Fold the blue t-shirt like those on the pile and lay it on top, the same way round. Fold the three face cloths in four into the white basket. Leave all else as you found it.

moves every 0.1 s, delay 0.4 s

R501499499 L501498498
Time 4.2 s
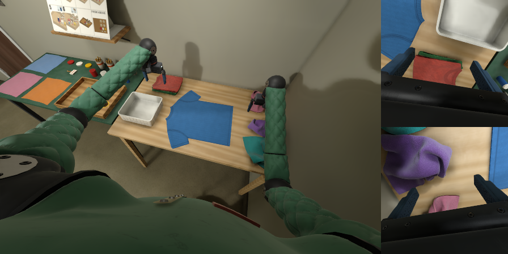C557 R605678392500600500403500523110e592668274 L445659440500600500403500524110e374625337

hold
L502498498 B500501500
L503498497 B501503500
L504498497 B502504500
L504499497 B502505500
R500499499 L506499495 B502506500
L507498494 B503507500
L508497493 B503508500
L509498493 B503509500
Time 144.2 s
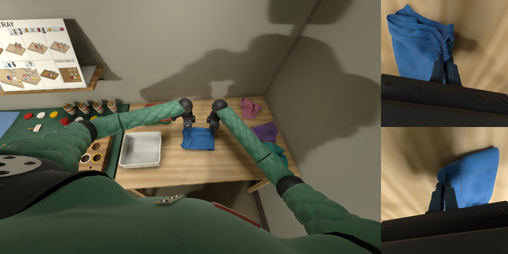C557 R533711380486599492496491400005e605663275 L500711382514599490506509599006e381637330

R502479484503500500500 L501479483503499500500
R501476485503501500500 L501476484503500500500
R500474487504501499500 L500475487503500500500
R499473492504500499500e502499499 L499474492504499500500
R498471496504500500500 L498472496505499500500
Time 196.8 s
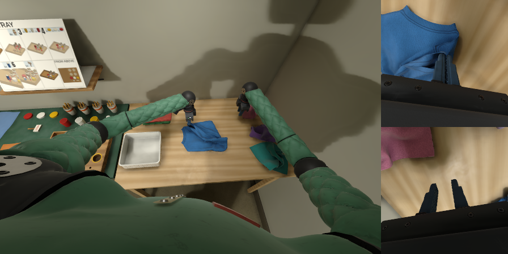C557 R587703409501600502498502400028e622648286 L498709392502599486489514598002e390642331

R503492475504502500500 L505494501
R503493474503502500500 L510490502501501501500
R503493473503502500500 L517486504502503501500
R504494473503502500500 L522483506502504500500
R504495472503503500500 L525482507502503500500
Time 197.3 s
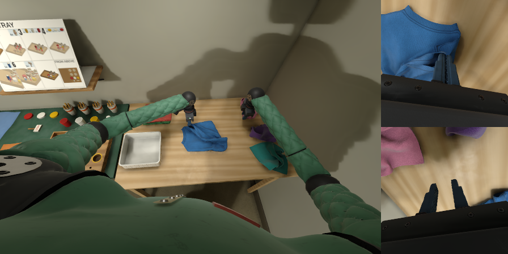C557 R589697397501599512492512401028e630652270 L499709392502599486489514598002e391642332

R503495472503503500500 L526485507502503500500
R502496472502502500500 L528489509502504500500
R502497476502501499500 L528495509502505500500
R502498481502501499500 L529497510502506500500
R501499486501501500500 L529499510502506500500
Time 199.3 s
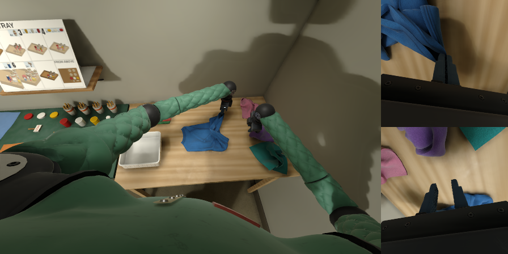C557 R591694373503598520486520403028e639653246 L558708415499600494528506596002e452634352

L517517508500505500500
L512513506500504499500
L508508504501502499500
L503503502501501500500
hold
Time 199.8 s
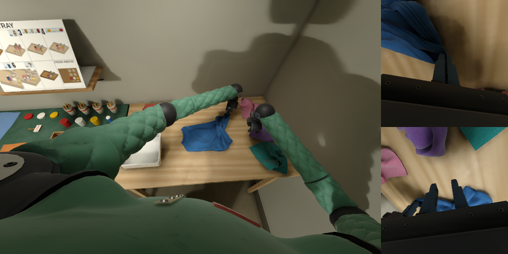C557 R591694373503598520486520403028e639653246 L570719420498600494537506593002e471631350

hold
hold
hold
hold
R499499499
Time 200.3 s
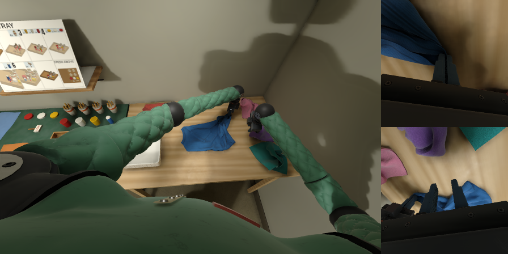C557 R591694373503598520486520403028e639653246 L572721422498600495540505592002e476629350

R498499500
hold
hold
hold
hold
hold
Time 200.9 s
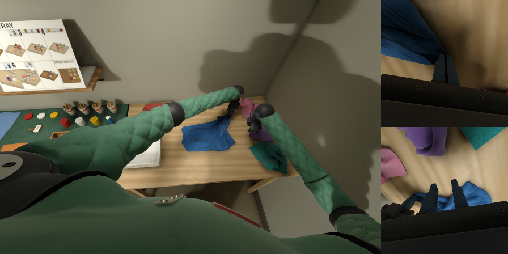C557 R591694373503598520486520403028e638654246 L573721422498600495540505592002e477629349

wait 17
L499498499500500500510
hold
hold
hold
L498498499500500499510
hold
hold
hold
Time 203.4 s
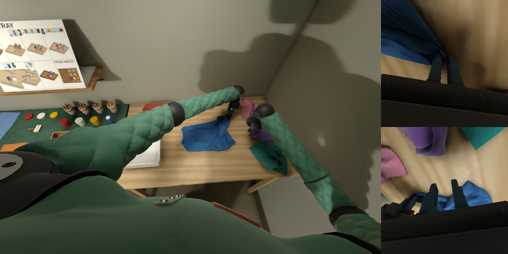C557 R591694373503598520486520403028e638654246 L573721422498600495539506592012e477629349

L499495498
L500492498
L501487498
L502480498e508490505
L502474497500500500503e505489507
L501470497
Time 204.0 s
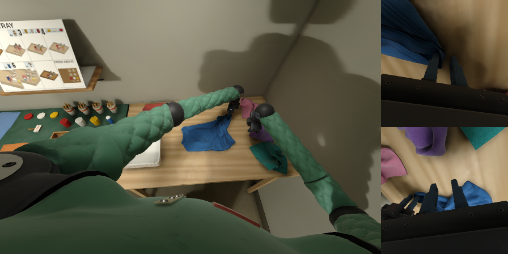C557 R591694373503598520486520403028e638654246 L573721421498600495540505592022e476629350

L500470497
L498469498500500500500
L497476498
hold
hold
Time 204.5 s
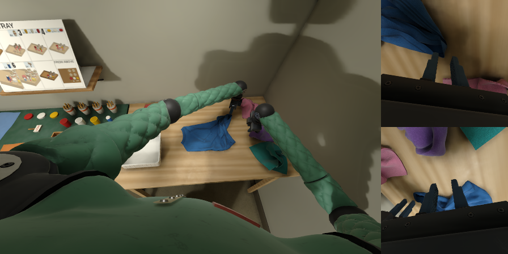C557 R591694373503598520486520403028e638654246 L574709420498600495540505592025e471627353

L499498499
hold
R498499501 L495497498500499500500
R495499505500499500500 L487497496500498500500
R492500511498498500500 L478497494499496500503
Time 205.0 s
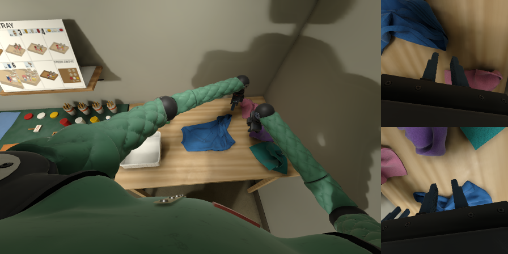C557 R591694373503598520486520403028e639654246 L574701420498600495540505592025e469626355

R489501516497497500500 L470496492499494500500
R487502519497496500500 L466496490499493500500
R487503520497495500500 L462497489499492500500
R488503521496495500500 L462497488499492500500e468507498
R488504521496495500500 L461498487498492501500
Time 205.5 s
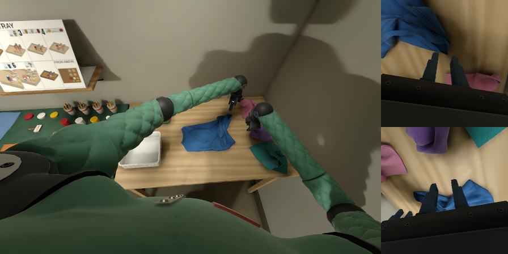C557 R588695377502598518488518402028e636654253 L567700419498600494535506593028e458629355

R487505521496495500500 L462497487498492501500
R488505521496496500500 L462499487499492500503
R487505521496495500500 L461500487499493500500
R488506520497495499500e479498530 L463501487498494500500
R488506521497496499500 L463503486498493500500
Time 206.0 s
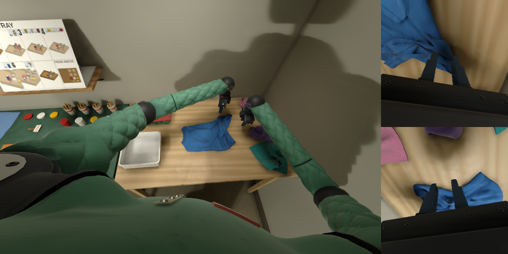C557 R583698389501599511497511401028e630653267 L548699412499600492521508598028e437634352

R488507520496496499500 L463506486498493500500
R489507521496495500500 L463507487499494500500
R488509520496495500500 L463510486499494500500
R489509519497495499500 L465512485498494500500
R489509520497495499500 L465514485498494500500
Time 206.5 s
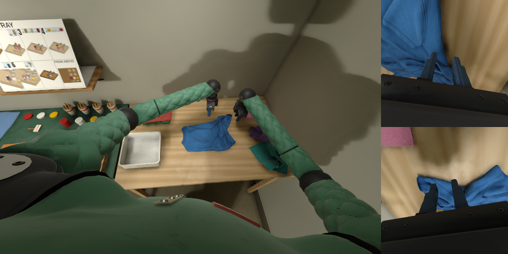C557 R577702401501600503506503400028e621651281 L527701405500599490507510599031e416639345

R490509519496496500500 L467514486499494500500
R491508517497496500500 L470513486499494500500
R493507514498496500500 L475512488499495501500
R495505510498497500500 L481509491499497500500
R498502505 L490504495500498500500
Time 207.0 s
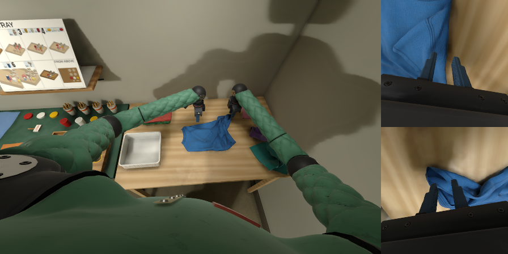C557 R571708412501600496515495401028e611647296 L508708398501599487495513599031e399642336

L496501497
L500499498
hold
hold
hold
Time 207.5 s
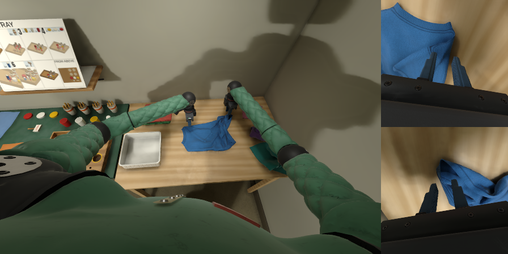C557 R568712418502600491520491402028e606644302 L498713394502599486488514598031e392643331

hold
R501499499
hold
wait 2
R502506499 L500507498
R503513499 L500515498
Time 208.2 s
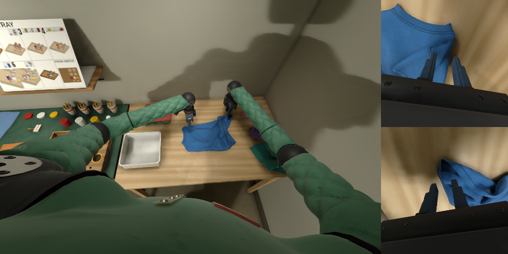C557 R568712418502600492520491402028e606644302 L498713394502599486488514598031e392643331

R502516499 L500517498
R502514499 L501514499500500500500
R501511499 L501512499
R501508499 L501508499
R500506498 L501505499
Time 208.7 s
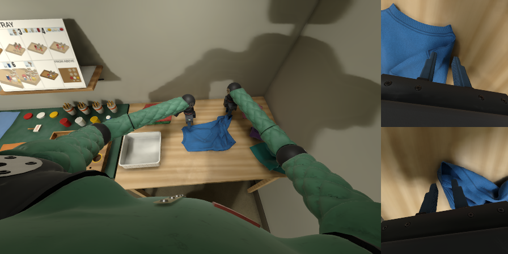C557 R569717419502600492520491402028e604645302 L497719393502599486488514598031e393644330

R500504498500500500497 L500503499500500500496
L500502498
R501499499500500500493 L500502497500500500492
hold
R501498498500500500494 L501501496500500500494
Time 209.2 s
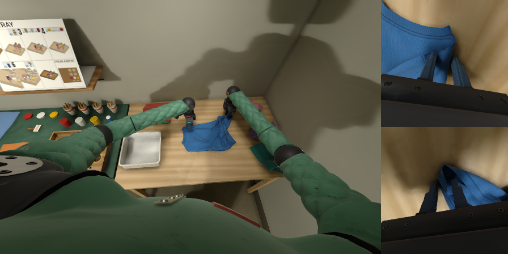C557 R569722418502600491520491402028e603646302 L497724394502599486489514598030e394645330

R500498498
R500498498500500500497 L501501496499500500496
L500501496
R501499498500500500497 L500501497500500500496
L500501496
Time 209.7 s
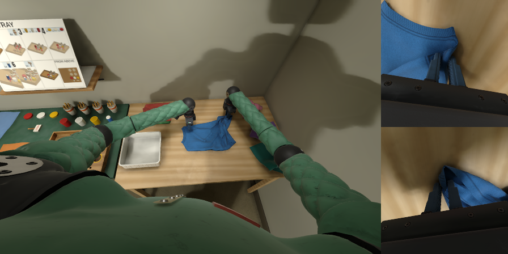C557 R569722418502600491520491402015e603646302 L498724393502599487488513598017e394646329

R501498498500500500497 L500501497500500500497
L500501497
R500499498500500500505 L500502497
R500499498500500500495
hold
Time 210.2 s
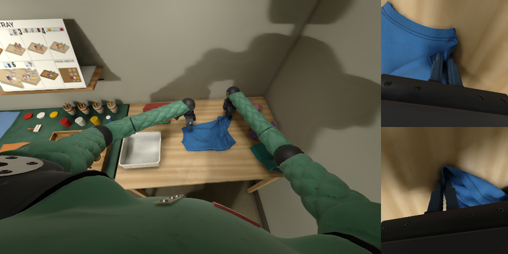C557 R569722418502600491520491402003e603646302 L498724392502599486489514598005e394646329

R501498499 L500501497500500501490
hold
hold
hold
R501497499 L500500498
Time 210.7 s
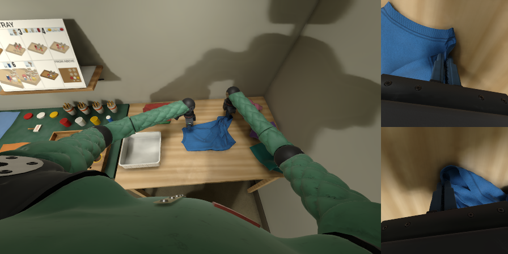C557 R569722418502600491520491402003e603646302 L498724392502599486488514598004e394646329

R501491498 L500494497
R500484497501500501500 L501486497501500500500
R501477496505501501500 L501478496505500500500e495493505
R502472493509502502500 L501472494509500501500
R501468490511503503500 L502467491511500502500
R502468490511504502500 L502467489511500502500
R501480494506503501500 L501480493506500501500
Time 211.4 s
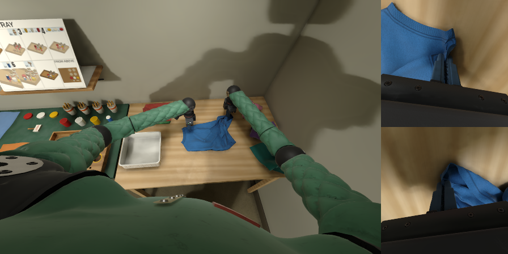C557 R569718417502600493520493402003e607646299 L498720391502599487488513598004e391644329

R500494498
hold
hold
R501498499501500500500 L500498499501500500500
hold
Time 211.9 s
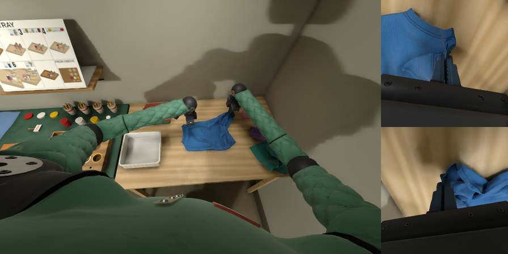C557 R569704415499600509515509401003e614649291 L498707388500600503488497599004e385641330

hold
hold
hold
hold
hold
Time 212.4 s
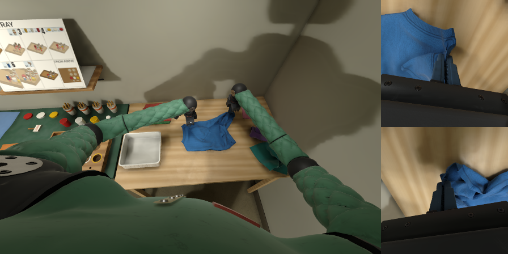C557 R570705414499600509515509401003e615649290 L498707388500600503488497599004e385641329

hold
hold
hold
Re485506503
R500499499e473515499
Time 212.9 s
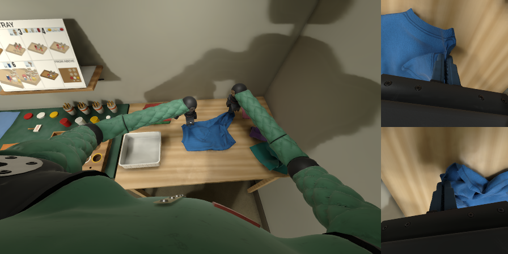C557 R570705414499600509515509401003e615649290 L498707388500600503488497599004e385641329

Re466519497
Re464517498
Re464515499
Re464513500
Re462512501
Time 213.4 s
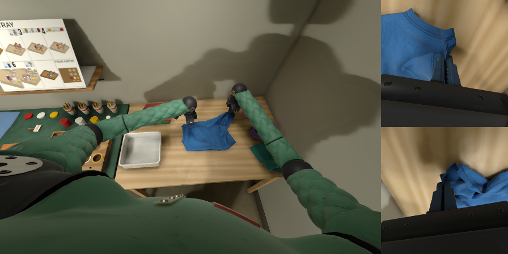C557 R570705414498600509515509401003e607655288 L498707388500600503488497599004e385641329

Re466508502
hold
hold
hold
hold
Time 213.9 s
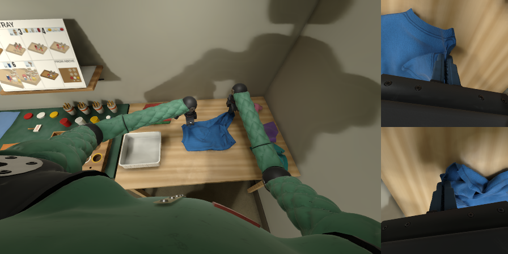C557 R570705414498600509515509401003e589664284 L498707388500600503488497599004e386641329

hold
R501497498 L500497499
R503492496502500500500 L501492497
R506486493503501501500 L501485494
R508479489505502501500e503504492 L501477491
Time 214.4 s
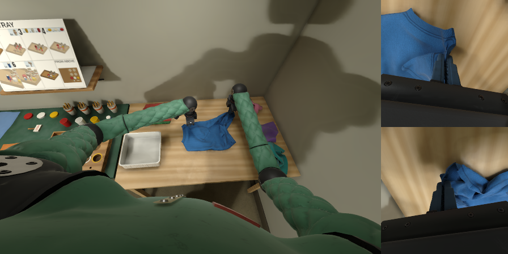C557 R570705414499600509515509401003e588664284 L498707388500600503488497599004e386641329

R510474486506503501500e505506488 L500472489
R511471484507503501500e508506486 L500469487
R512469482507503501500e508506484 L499467486
R511469481508503500500 L499467485
R510469480508503500500 L499467484
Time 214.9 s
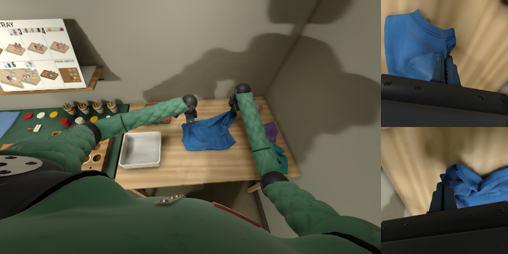C557 R573696410498599516512516402003e591666278 L498698385500600504488496599004e384640330

R508469480508503501500 L498469483
R507471480507503501500 L498470483
R506471479507503501500e502505484 L498469482
R505471477507503501500e500506483 L498469481499500501500
R503472476507503500500e501505484 L497471480498500501500
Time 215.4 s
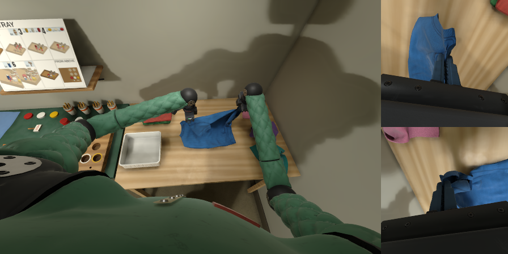C557 R578679400499595531506531405003e596671266 L497680377500600504488496599004e379636331

R503472476507503500500 L496471480498500502500e496485512
R503472474507502500500 L494471478498500502500e491471520
R503474474507502500500 L493472477497500502500e489465522
R502474474506503500500 L493473476497500502500e489463522
R502473473506503500500 L493472476498500502500e490461522
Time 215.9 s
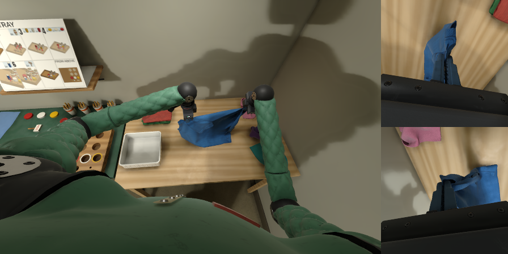C557 R580664388500590543500543410003e597674254 L495664367499600502488498599004e376631334

R501475472507502500500 L492473475497500502500e491466517
R502475471507502500500 L493474473497500502500e493469515
R503475471507502500500 L494475473497500502500e495473513
R502476472507501500500 L494476473497500501500e498480509
R501478474507501499500 L495479474497500501500e497483508
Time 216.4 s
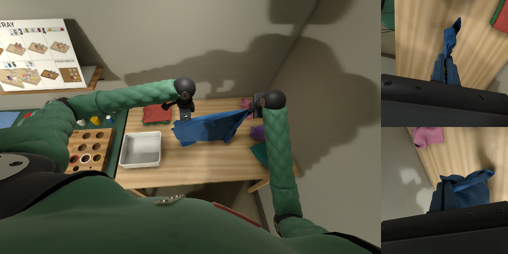C557 R581650374502584554497554416003e598676242 L491650355495600498488502599004e370611344

R501482477506501499500 L496482477498500501500e498481509
R502485481505500500500 L497486481498500501500e500485507
R502490486503500500500 L498490486498500501500
R502495493 L499495492
R502498498
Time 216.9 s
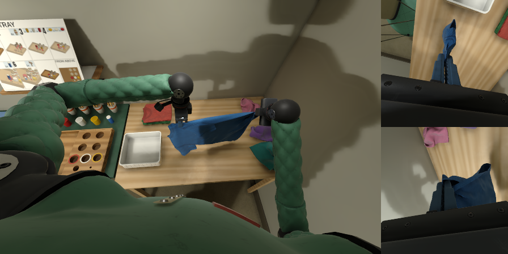C557 R581638360504576564496565424003e599678231 L487638342493600494488505599004e367599350

hold
hold
hold
hold
hold
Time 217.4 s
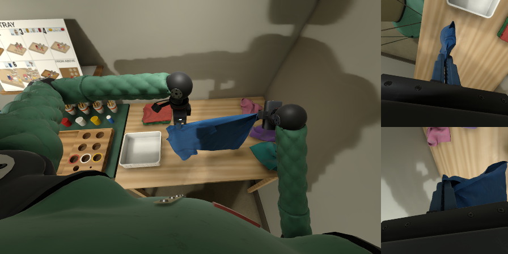C557 R581635356503575566496566425003e600678228 L487636338493599492488507599004e367597351

hold
hold
hold
hold
hold
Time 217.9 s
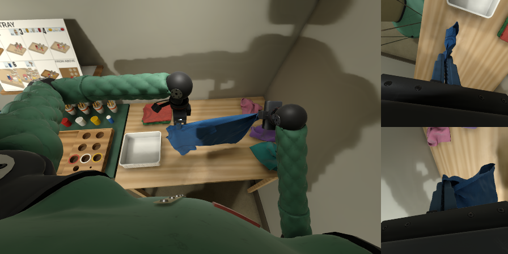C557 R580635356503575566496566425003e600678228 L487636338493599492488507599004e367597351

hold
hold
hold
hold
hold
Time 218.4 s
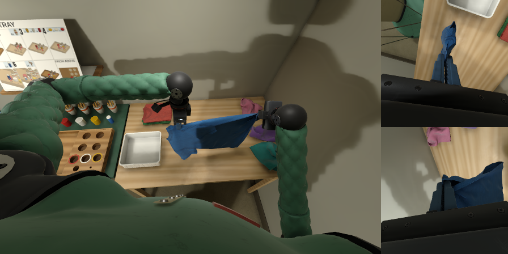C557 R580635356503575566496566425003e600678228 L487636338493599492488507599004e367597350

hold
hold
hold
hold
hold
